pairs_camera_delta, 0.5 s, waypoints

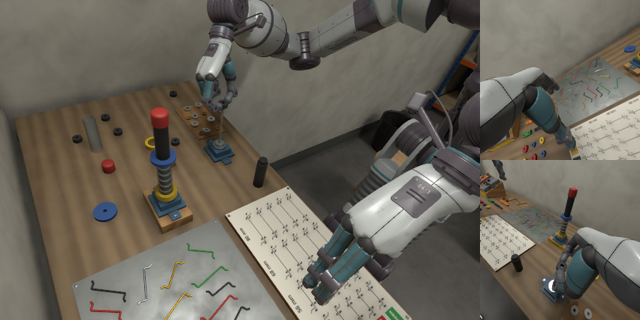R -46 -141 828, 17 84 52, -60 51 -62, 10, tips 24 36 133, 26 77 136, 9 55 84. L 160 140 442, -11 71 69, 83 -32 46, 119, tips 21 13 152, 30 -130 154, 6 -130 154. Base. Camera 644, 11 -71 -69

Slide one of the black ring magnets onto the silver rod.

R: position x=-8 y=+50 z=+49 rotation rx=+0.1 ry=+0.2 rz=+0.4 grip=-10 thumb thumb_x=+1 thumb_y=+3 thumb_z=-1 index index_x=+1 index_y=-3 index_z=-1 middle middle_x=+0 middle_y=+0 middle_z=-1 | L: position x=+0 y=+0 z=+0 | base forward=+0 left=+0 turn_left=+0.0
